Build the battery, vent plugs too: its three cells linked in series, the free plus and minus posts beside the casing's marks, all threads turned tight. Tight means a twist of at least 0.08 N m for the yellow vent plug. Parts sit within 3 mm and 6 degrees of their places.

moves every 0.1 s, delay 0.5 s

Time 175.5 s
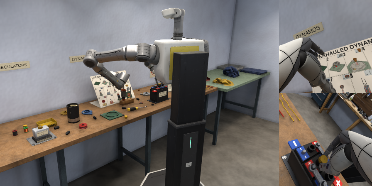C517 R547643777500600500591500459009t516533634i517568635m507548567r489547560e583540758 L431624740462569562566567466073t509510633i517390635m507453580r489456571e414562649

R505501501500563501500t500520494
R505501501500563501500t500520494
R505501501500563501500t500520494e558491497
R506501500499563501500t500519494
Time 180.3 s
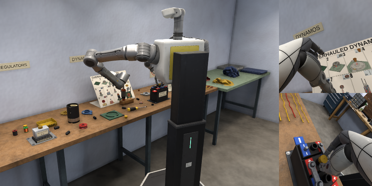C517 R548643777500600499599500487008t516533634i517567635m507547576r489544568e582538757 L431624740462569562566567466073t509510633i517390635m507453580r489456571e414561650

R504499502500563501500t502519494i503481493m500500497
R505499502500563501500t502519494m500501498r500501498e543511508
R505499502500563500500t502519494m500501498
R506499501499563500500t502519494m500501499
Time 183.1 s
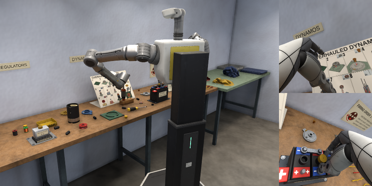C517 R549643777501600500466500594011t516532634i516572635m507548568r489546560e624537762 L432624740462569562566567466073t509510633i517390635m507453580r489456571e414561650

R500499501499438501500m500500502
R501500500499438500500m499500502
R500499499499438499500r500500501
R499498499499437499500t500501500
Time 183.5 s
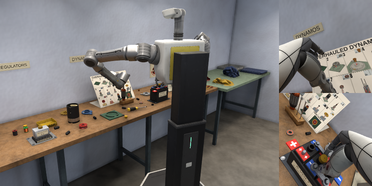C517 R549643778501600501405501533018t515527634i516577635m507546575r489545565e638536759 L431624740462569562566567466073t509510633i517390635m507453580r489456571e414562649

R499498499499438499500m500501501e444526504
R499498498499438499500
R500499498500438499500
R499499497500438499500
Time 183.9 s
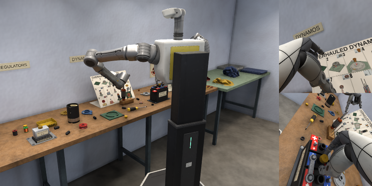C517 R548643778499600501415500447019t514526634i516575635m507546579r489544570e629538761 L431624740462569562566567466073t509510633i517390635m507453580r489456571e414561650

R499498497500438498500t500499500i500501500e452509492 Le501500502
R500498497501438498500t500502500i500497500
R501500498501438499500t501506500i500493500
R503500499501441499500
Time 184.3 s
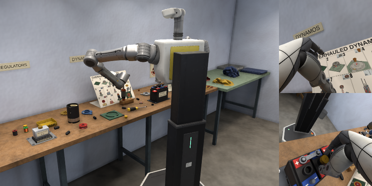C517 R548643778499600500488500401019t515526634i516576635m507547580r489544571e609545763 L431624740462569562566567466073t509510633i517390635m507453580r489456571e414561650

R503500498500446499500t500505499i501495499m500500499
R502499498500462499500t501512497i502489497m500500497r500500497
R501499498500481499500t502520494i503482494m500500496
Rt501520494r500500497
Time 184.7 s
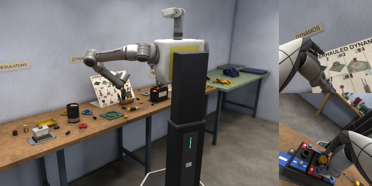C517 R547643777499600500569501428017t515527634i516574635m507547580r489544571e590546760 L431624740462569562566567466073t509510633i517390635m507453580r489456571e414561650

Rt502520494i502482494m500500497r500500497
Rt502520494m500500497r500500497
R502499499500513500500t501520494m500500497r500501497
R501499499500532500500t502520494m500500497r500501497
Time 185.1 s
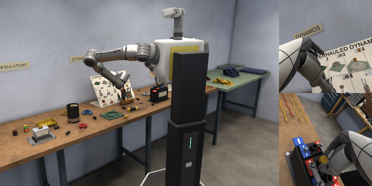C517 R548643777499600500599501485010t516532634i517568635m507547578r489544569e583538758 L431624740462569562566567466073t509510633i517390635m507453580r489456571e414561650

R501499500500548500500t502520494m500500497r500501497
R502499501500557500500t502520494m500500497r500501497
R503499501500561501500t502519494m500500497
R503499501500562501500t501519494m500501497r500501498
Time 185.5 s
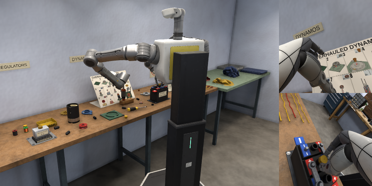C517 R548643777500600500599500485009t516533634i517567635m507547574r489544565e582538757 L431624740462569562566567466073t509510633i517390635m507453580r489456571e414561650

R503499501500562501500t501519494r500501499
R504499501500562501500t501519494e550504506
R504499501500562501500t501519494
R505499501500563501500t501519494
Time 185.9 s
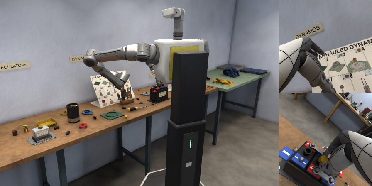C517 R547643777501600500566500425009t516533634i517568635m507547570r489545561e587546759 L431624740462569562566567466073t509510633i517390635m507453580r489456571e414561650

R505499500500562501500t501519494
R505499500500562501500t501518494
R505499499500562501500t501518494
R505499498501562501500t501517494
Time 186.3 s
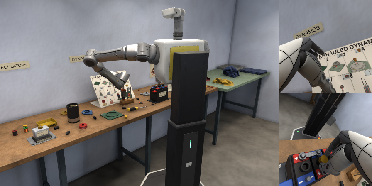C517 R547643778501600500484500401009t516533634i516568635m507548568r489546560e605550762 L431624740462569562566567466073t509510633i517390635m507453580r489456571e414561650

R505499498501562501500t501517494
R503499497501562501500t500516495
R502498497501563501500t500516495e473465502
R502498498501562501500t500516495i503479493e475486503
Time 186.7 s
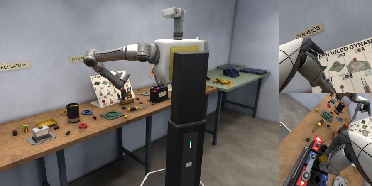C517 R548643778501600499413501451008t516534634i516569635m507548568r489546560e629547761 L431624740462569562566567466073t509510633i517390635m507453580r489456571e414561650

R503499497501562499500t501518494e486513505
R504499496500562498500t501519493i503482493
R503500493500559498500t501520493i503484494
R499499493501554498500t500516495
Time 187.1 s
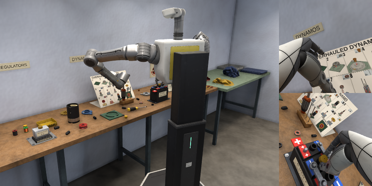C517 R548643778499600499407500536009t516534634i517569635m507548568r489547560e635535760 L431624740462569562566567466073t509510633i517390635m507453580r489456571e414561650

R496498494501539498500t500506498i501494498
R495496495501518498500t499497501i499502501
R495496497501504499500t499496501i499503501
Ri500502500
